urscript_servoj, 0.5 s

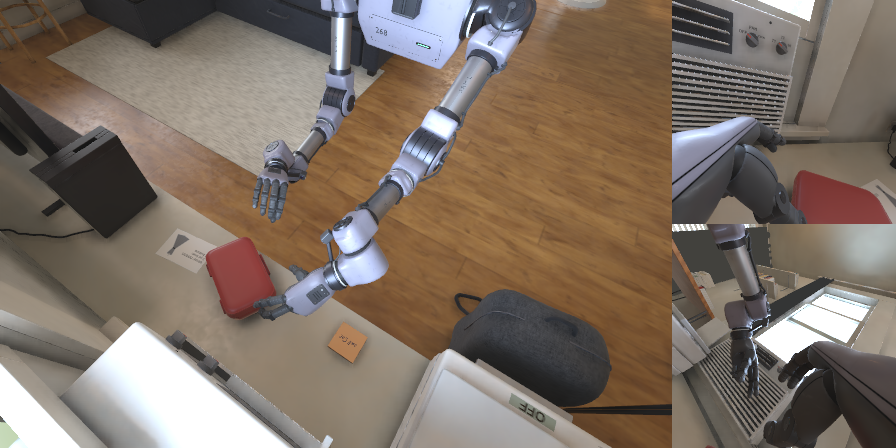R joints 6 -8 78 -69 36 48, 599 -65 196, 83 37 -41, 26 40 88, 52, tips 15 14 124, 24 80 125, 5 80 125, -14 81 122, -35 81 109. L joints 48 -6 50 39 -54 7, 747 57 186, 4 -74 -67, -100 0 -6, 96, tips 15 12 123, 26 -105 124, 5 -106 125, -11 -40 66, -27 -38 60. Torso joints 307. Base. Camera 938 307 898, -48 -27 -84, -53 85 3
servoj([0.1069, -0.1434, 1.3620, -1.2030, 0.6244, 0.8446]) # right
rq_move(117) # right
set_thumb([0.015, 0.014, 0.124]) # right
set_index([0.024, 0.080, 0.125]) # right
set_middle([0.005, 0.080, 0.125]) # right
set_ring([-0.014, 0.081, 0.122]) # right
set_little([-0.035, 0.081, 0.109]) # right
servoj([0.8456, -0.0992, 0.8709, 0.6865, -0.9377, 0.1303]) # left
rq_move(0) # left
set_thumb([0.015, 0.012, 0.123]) # left
set_index([0.026, -0.105, 0.124]) # left
set_middle([0.005, -0.106, 0.125]) # left
set_ring([-0.011, -0.040, 0.066]) # left
set_little([-0.027, -0.038, 0.060]) # left
set_torso([0.307])
set_base([0.000, 0.000, 0.0000])

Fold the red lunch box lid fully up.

servoj([0.1059, -0.1428, 1.3719, -1.2148, 0.6214, 0.8593]) # right
rq_move(116) # right
set_thumb([0.015, 0.013, 0.125]) # right
set_index([0.023, 0.081, 0.126]) # right
set_middle([0.005, 0.081, 0.125]) # right
servoj([0.8434, -0.1002, 0.8846, 0.6798, -0.9464, 0.1401]) # left
set_torso([0.256])
